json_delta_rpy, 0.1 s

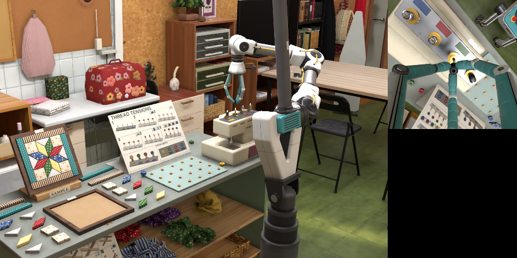R 500 -295 1069, 0 0 -100, -27 96 0, 10, tips 0 -10 198, 11 6 199, -10 6 199. Base. Camera -963 1561 1717, 65 -69 -32, -72 -69 1

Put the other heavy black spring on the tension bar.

{"arm": {"position": {"x": -1.1, "y": 1.2, "z": -4.4}, "grip": 0.00}}
